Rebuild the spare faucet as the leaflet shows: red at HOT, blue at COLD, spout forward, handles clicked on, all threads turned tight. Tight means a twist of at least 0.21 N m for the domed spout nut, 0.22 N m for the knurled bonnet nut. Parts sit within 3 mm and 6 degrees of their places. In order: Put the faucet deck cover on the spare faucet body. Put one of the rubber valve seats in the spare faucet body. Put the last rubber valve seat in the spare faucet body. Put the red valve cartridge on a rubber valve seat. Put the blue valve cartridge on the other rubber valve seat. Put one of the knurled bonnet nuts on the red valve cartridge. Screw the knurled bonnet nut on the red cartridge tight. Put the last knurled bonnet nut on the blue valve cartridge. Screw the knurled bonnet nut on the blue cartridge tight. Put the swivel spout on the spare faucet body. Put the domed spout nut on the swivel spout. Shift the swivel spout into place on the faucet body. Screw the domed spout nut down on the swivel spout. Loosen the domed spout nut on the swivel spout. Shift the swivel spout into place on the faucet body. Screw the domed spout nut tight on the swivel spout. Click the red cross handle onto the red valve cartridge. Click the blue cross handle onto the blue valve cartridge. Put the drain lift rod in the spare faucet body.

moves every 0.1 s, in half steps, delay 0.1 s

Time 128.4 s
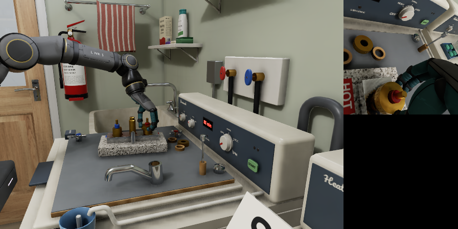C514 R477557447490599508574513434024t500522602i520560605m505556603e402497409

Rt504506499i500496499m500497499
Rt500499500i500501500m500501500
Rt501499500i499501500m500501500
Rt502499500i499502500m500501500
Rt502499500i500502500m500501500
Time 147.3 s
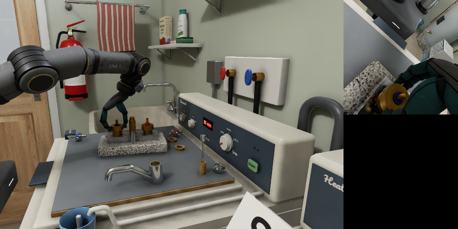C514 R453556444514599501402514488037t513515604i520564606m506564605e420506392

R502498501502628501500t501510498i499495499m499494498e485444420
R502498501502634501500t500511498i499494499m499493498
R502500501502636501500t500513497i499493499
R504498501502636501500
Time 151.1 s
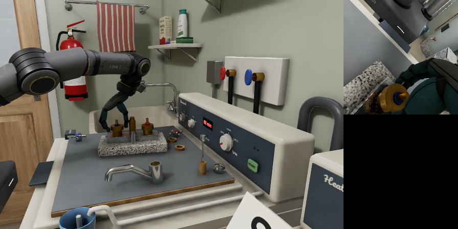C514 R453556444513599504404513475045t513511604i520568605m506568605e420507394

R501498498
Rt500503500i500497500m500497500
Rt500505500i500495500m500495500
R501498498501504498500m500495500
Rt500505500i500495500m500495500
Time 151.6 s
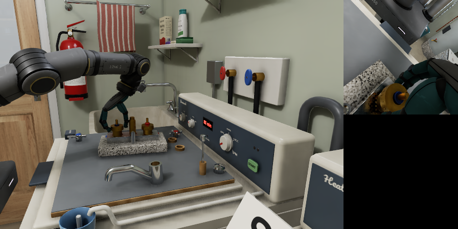C514 R453556444513599503404513474041t513513605i520566605m506566605e420507394

R501498498500508500500t500501500i501500500m500499500
R500498500500514500500t500506499i500498500m499497499
R502500501500528500500t501512498i499495499m499494498
R500500500500558500500t501515497i499493499m499492498
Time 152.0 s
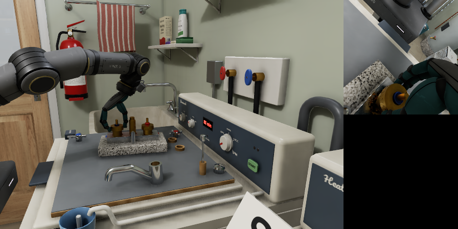C514 R453556444513599503404514477038t512514605i520564605m506565606e420507393

R500500500500592500500i499493499
R500498500502616501500t502515497i499491499m500491498
R502498501502628501500
R502498501502632501500e473436422
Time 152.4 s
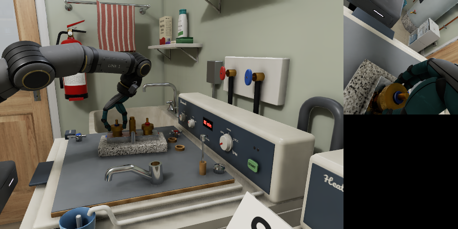C514 R453556444514599497403514517035t512516604i520563605m505564605e420503387

R502500501500634500500t501515497m500492498
R504500499500636500500
R504500499500636500500
R504500499502636501500
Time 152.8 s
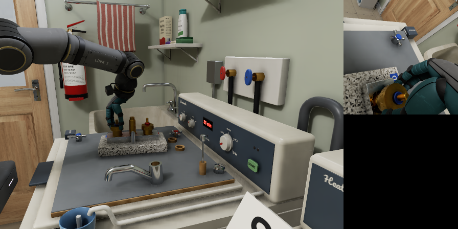C514 R453556445509599488438515577035t513516604i520563605m505563605e414492376

R505500498503634499500
R505500498501634498500
R505498498501628498500
R505498498503594499500
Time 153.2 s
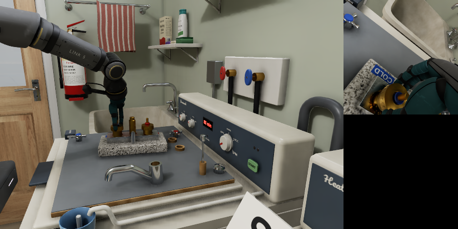C514 R453556445499599485507515599035t513516604i520563605m505563605e402481374

R503498497503554499500
hold
hold
hold
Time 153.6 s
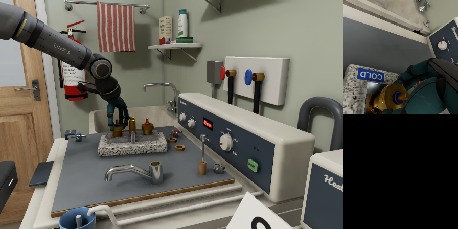C514 R453556445494599488545514588035t513516604i520563605m505563605e394477376

hold
R503498497500498500500t501512498i499494499m500495499
R503498497500494500500t500504500i500498500m500498500
R503500499500486500500t500499500i500501500m500501500
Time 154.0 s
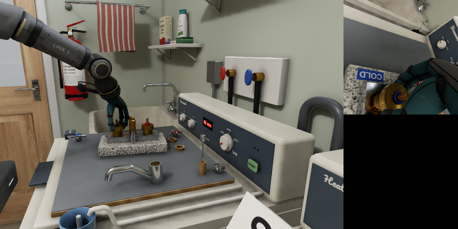C514 R453556445494599488545514588035t513515604i520563605m505563605e393477376

R501500498500474500500t500499500i500501500m500501500
R501500498499442502500t499498500i500502500m500502500
R498500499499408502500t499498500i500502500m500502500
R498500499499382502500t499496500i500504500m500504500
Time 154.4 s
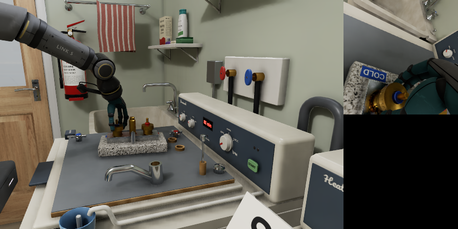C514 R453556444496599486528514595040t513513605i521566606m505565605e396478375

R498498499502370501500t500497500i499504500
R499498497502366501500i499502500m500502500
R499498497502366501500
R499500497502366501500
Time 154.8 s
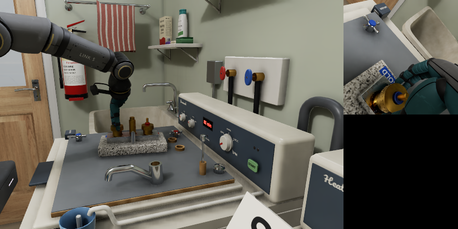C514 R453556445506599487460514591046t513510605i520569606m505569605e409486373

R499500497500366500500
R499500496500366500500
R499500496499366502500
R499500496497364501500
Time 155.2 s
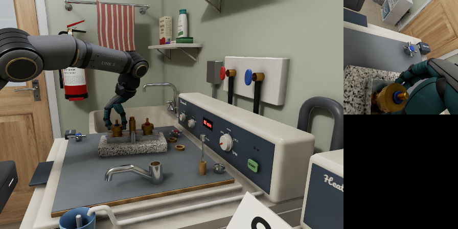C514 R453556444513599495410514541046t513510605i520569606m505569605e418498380

R499500497497372501500
R499500497498406499500
hold
hold
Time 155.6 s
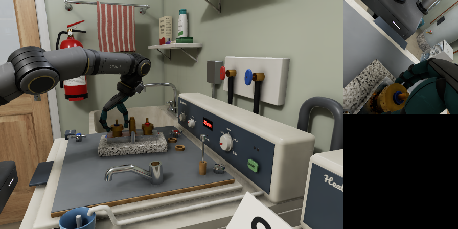C514 R453556444513599503403514479046t513511605i520569606m505569605e420506392

R501498498500492500500
hold
hold
hold
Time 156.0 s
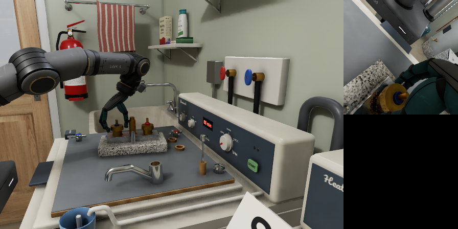C514 R453556444513599504405514473046t513511605i520569606m505569605e420507393

R500500500500502500500t500503500i500497500m500497500
R500500500500504500500t500505500i500495500m500495500
R500500500500506500500t500505500m500495500
R501498498500508500500t500505500i500495500m500495500
R501498498500514500500t500500499i500499500m500499500
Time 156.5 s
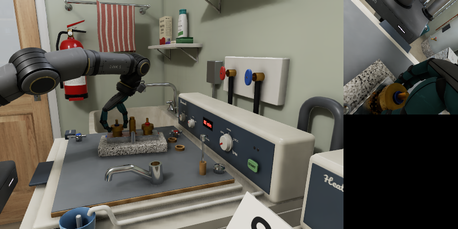C514 R453556445513599504404514475038t513514605i520565606m505565606e420507393

R501498498500526500500t500505499i500497499m500497499
R500500500500558500500t501511498i500494499m500494498
R502500501500592500500t501516497i499492498m500492497
R502498501500616500500m500493498
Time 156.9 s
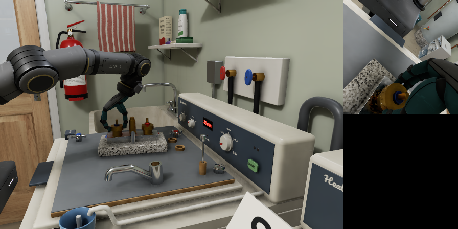C514 R453556445514599501401514494036t513516604i520564605m505564605e420506391

R502498501500628500500t502515497i499492499m500492498
R502498501502634501500e473436422
R502498501502636501500
R503498499502636501500
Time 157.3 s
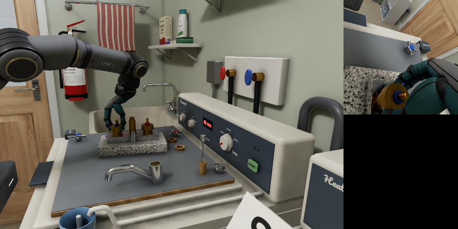C514 R453556445512599491420515558035t513516604i521563605m506563605e418498381

R503498499502634501500
R503498499502634501500
R505498498500634500500
R505500498500636500500
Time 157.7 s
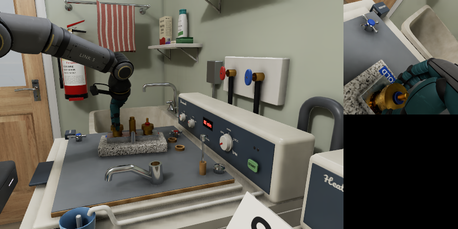C514 R453556445503599486479514597035t513516604i521563605m505563605e409486373

R505498498501628498500
R503498497503594499500
R503498497503554499500
hold
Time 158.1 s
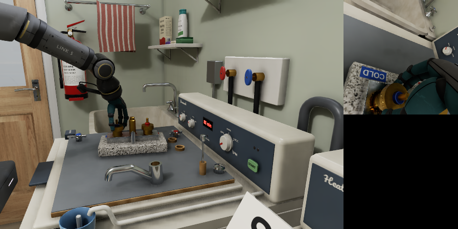C514 R453556445494599487540514590035t513516604i521563605m505563605e396478376

hold
hold
hold
R501498498500498500500t501512498i499494499m500495499
R501498498500494500500t500504500i500498500m500498500
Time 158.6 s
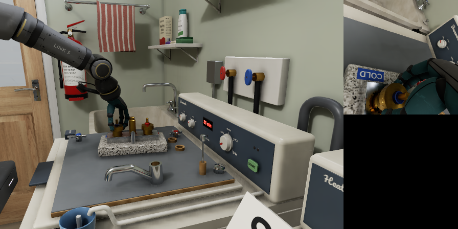C514 R453556445493599488546514588035t513516604i521563605m505563605e394477376

R501498498500486500500t500499500i500501500m500501500
R501498498500474500500t500499500i500501500m500501500
R500500500500442500500t500498500i500502500m500502500
R498500499500408500500t500498500i500502500m500502500
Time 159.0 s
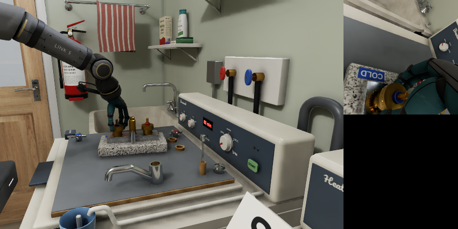C514 R453556444495599487540514591038t514514605i521565606m505565605e395477376

R498500499500382500500t500496500i500504500m500504500
R498498499502370501500
R501498498502366501500t499498500m500502500
R501498498502366501500i499500500
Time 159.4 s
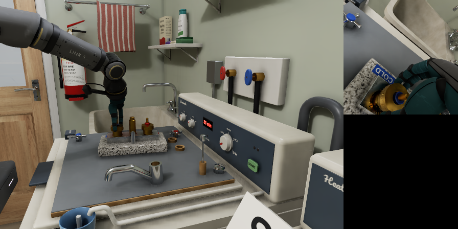C514 R453556445502599486487515598045t514511605i521569606m505568605e405484373

R499500496500366500500
R499500497499366502500
R499502496499366502500
R499500496499366502500
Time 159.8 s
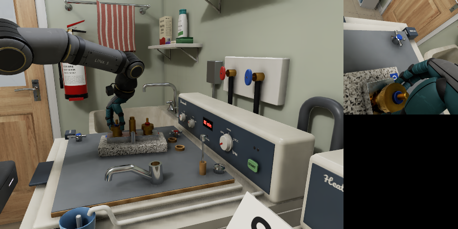C514 R453556445511599491424514564046t513510605i520569606m505569605e417495377

R499500496500366500500
R499500497498372499500
R499500497498406499500
R498500499497446501500
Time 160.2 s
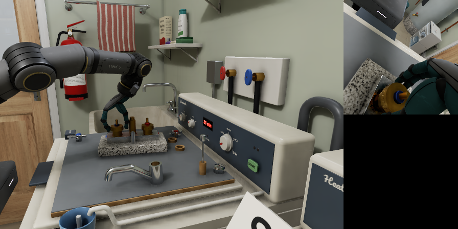C514 R453556444514599502401514497046t513510605i520569606m505569605e420505389

hold
R501498498498492499500t499498500
hold
R501498498
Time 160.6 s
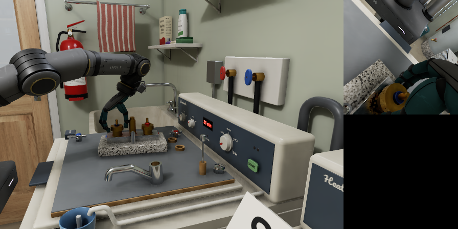C514 R453557444513599504404513474046t513511605i520569606m505569605e420508393

Rt500502500i500497500m500497500
R501498498500502500500t500505500i500495500m500495500
R501498498500504500500m500495500
R501498498500506500500t500505500i500495500m500495500
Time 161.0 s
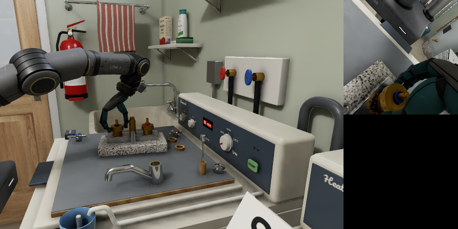C514 R453556444513599503405514474040t513513605i520565606m505565605e420507394

R500500500500508500500t500500499i500499500m500499500
R500500500500514500500t501505499i500497499m500497499
R500500500502526501500t501511498i499494499m500494498
R500500500502558501500t501515498i499492499m500492498
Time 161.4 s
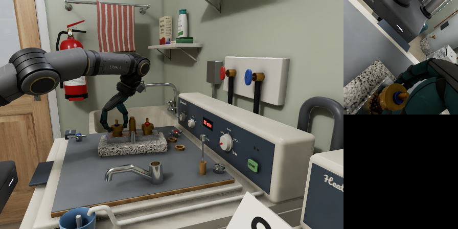C514 R453556444514599503403514479037t513515604i520564605m506564605e420507393

R502498501500592500500
R502498501500616500500t501515497i499491498m499492498
R502498501500628500500
R502498501502632501500e472434419
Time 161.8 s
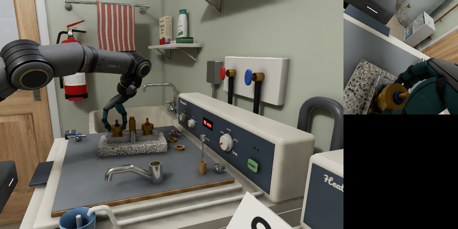C514 R453556444514599496404514525035t513516604i520563605m505564605e420503386

R502498501502636501500i499492499m500492498
R504498501502636501500
R504500501500636500500
R504500499500634500500
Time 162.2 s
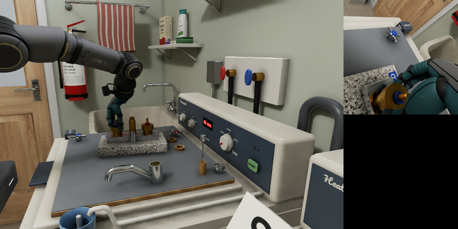C514 R453556445508599488446514583035t513516604i521563605m505563605e415492375

R504500499501634498500
R505500498501634498500
R506498496503628499500
R506498496503594499500
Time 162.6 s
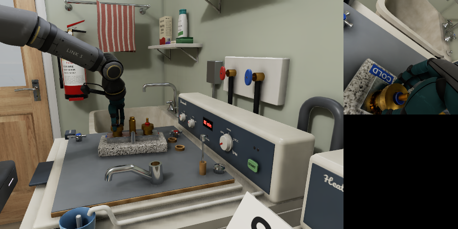C514 R453557445498599485515515598035t513515604i521563605m505563605e402481373

R503498497503554499500
R503498497
R503498497500508500500
hold
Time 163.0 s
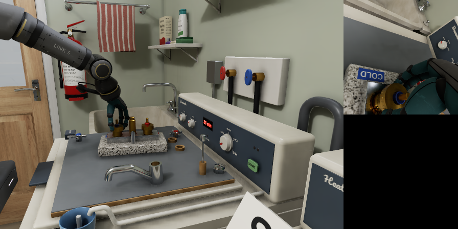C514 R453557445494599488545514588035t513516604i521563605m505563605e394477376

hold
hold
R503498499500498500500t500511498i499494499m500495499
R503498499500494500500t500504500i500498500m500498500
R503498499500486500500t500499500i500501500m500501500
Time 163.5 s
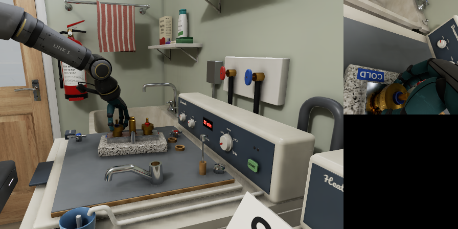C514 R453557445494599488546514588036t513515604i521563605m505563605e394477376

R503498499498472499500t500499500i500501500m500501500
R501500498498440499500t500499500i500502500m500502500
R498500499499406502500t499498500i500502500m500502500
R498500499499382502500t499496500i500504500m500504500
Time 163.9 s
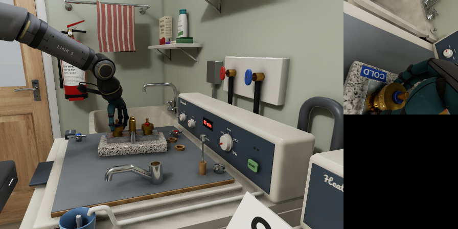C514 R453557444497599486528514595040t514513605i521565606m505565605e396478375

R498498499502370501500i500503500
R499498497502366501500t500498500m500502500
R499498497502366501500i499501500
R499500496501366503500
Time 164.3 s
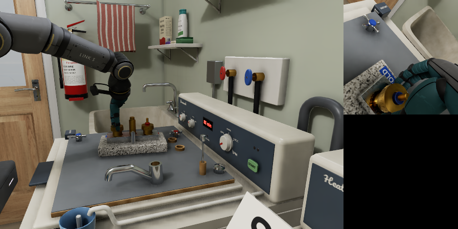C514 R453556445506599487460515591046t513510605i521568606m505568605e409486373

R499500497499366502500i499500500
R499502496499366502500
R499500496500364500500
R499500496500364500500
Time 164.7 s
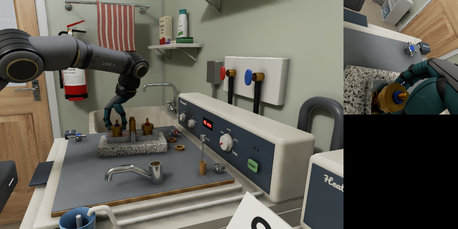C514 R453556445513599495410514541047t513510605i520569606m505568605e419498380

R499500497500372500500
R499500497497406501500
hold
Rt499499500
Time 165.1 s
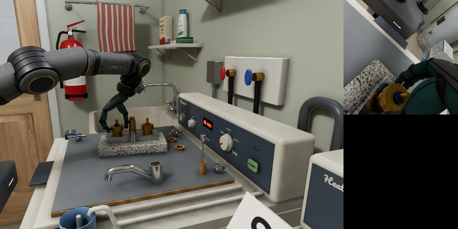C514 R453557444513599504403514479045t514511605i520569606m505568605e420506391

hold
Rt499499500
hold
Rt499502500i500497500m500497500
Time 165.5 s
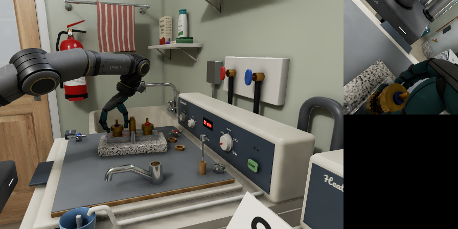C514 R453557444513599504405514473046t513511605i520569606m505568605e420507393

R500498500500502500500t500505500i500495500m500495500
R500498500500504500500i500495500m500495500
R501498498500506500500t500505500i500495500m500495500
R501500498500508500500t500501500i500499500m500499500
R501500498500514500500t500506499i500497499m500497499
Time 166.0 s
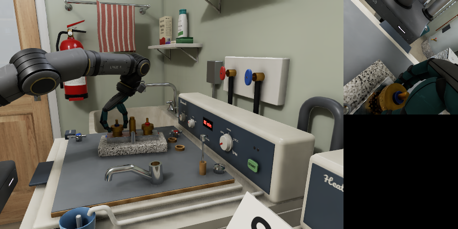C514 R453557444513599503404514475038t513514605i520564606m505564606e420507393

R501500498500526500500t501512498i499494499m500494498
R500498500501558498500t502515497i499492499m500492498
R502498501501592498500
R502498501502616501500t502515497i499491499m499492498
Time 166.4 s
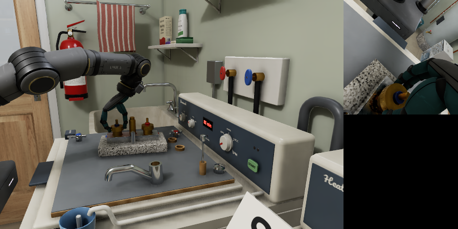C514 R453557444514599501402514488036t512515604i520564605m506564605e420506391

R502498501502628501500e487446419
R502498501502634501500
R502498501502636501500
R502498501502636501500
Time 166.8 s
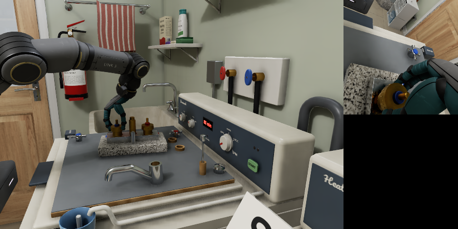C514 R453557445513599493415515550036t513516604i520564606m505563605e419498380

R504500499502636501500
R504500499500634500500
R505500498500634500500
R505500498500634500500
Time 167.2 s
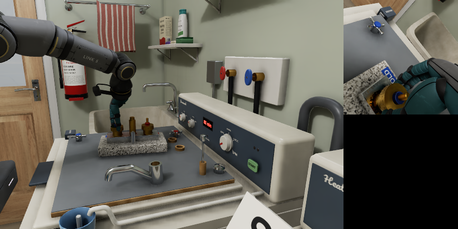C514 R453557445504599486470514594035t513515605i520563606m505563605e409487372

R505498498503628499500
R503498497503594499500
R503498497503554499500
hold
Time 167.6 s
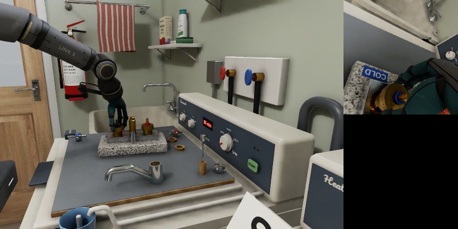C514 R453557445495599487537514592035t513515605i520563606m505563605e396478375

hold
hold
hold
Rt501512498i499494499m500495499
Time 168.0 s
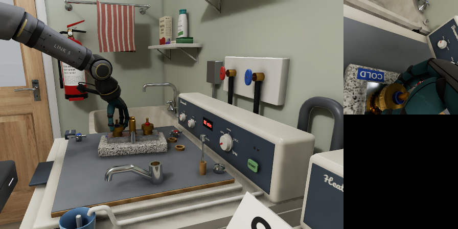C514 R453557445494599488545514588035t513515605i520563606m505563605e394477376

R501498498500496500500t500504500i500498500m500498500
R501498498500488500500t500499500i500501500m500501500
R501500498500474500500t500499500i500501500m500501500
R501500498498440499500t500498500i500502500m500502500
R498500499498406499500t500498500i500502500m500502500
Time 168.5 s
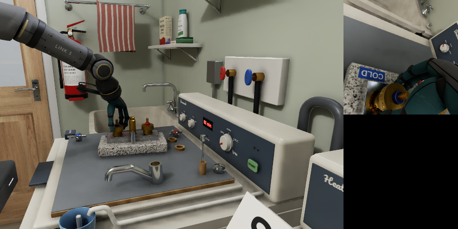C514 R453557445495599487538514592039t513514605i520565606m505564605e395477375

R498498499500382500500t500496500i500504500m500504500
R498498499501372503500
R501498498501368503500m500502500
R501500498502366501500
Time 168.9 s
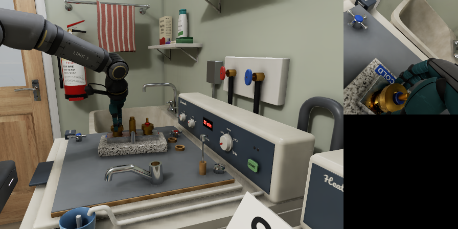C514 R453557445504599486478515596046t513510605i520569606m505568605e406484373

R499500496502364501500
R499500496500364500500i500499500
R499500496499366502500
R499500496499366502500
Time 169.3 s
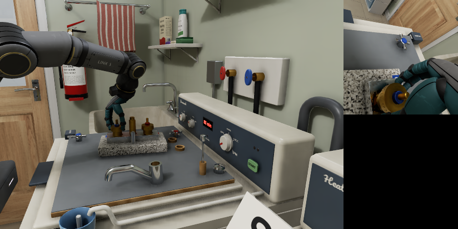C514 R453556445512599493418514556047t513510605i520569606m505568605e417496377

R499500496499366502500
R499500497498372499500
R499500497498406499500
R498498499498446499500t499500500
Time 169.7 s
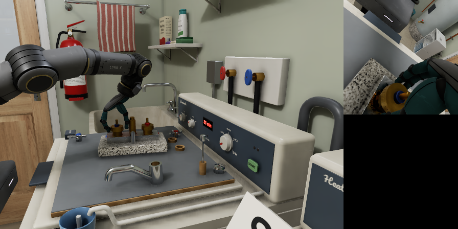C514 R453557444514599502402514489046t514511605i520569606m505568605e421506389

hold
hold
hold
hold
